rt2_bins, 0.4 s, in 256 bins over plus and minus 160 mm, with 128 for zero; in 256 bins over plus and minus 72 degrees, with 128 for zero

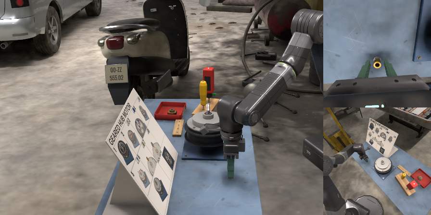R 606 130 31, 0 0 -100, -39 -92 0, 40. Base. Camera 1152 1338 806, -24 -89 -38, -96 27 -4

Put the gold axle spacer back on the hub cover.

0 128 128 128 128 128 128 255 128 128 128
